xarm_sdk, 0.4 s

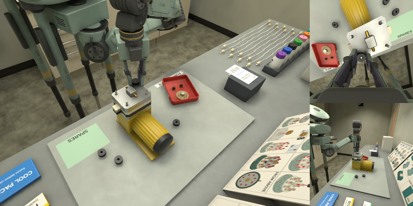R 563 -128 182, 1 0 -100, -63 -78 0, 23. Base. Camera 879 -472 574, -38 56 -74, 81 58 2
arm.set_servo_cartesian([563.0, -128.3, 181.7, -179.8, -0.2, -38.7])
arm.set_gripper_position(164)
base.move(0.0, 0.0, 0.0)

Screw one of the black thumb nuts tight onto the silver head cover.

arm.set_servo_cartesian([561.1, -127.9, 181.7, -180.0, 0.3, -33.6])
arm.set_gripper_position(270)
base.move(-0.1, 0.1, 0.0)
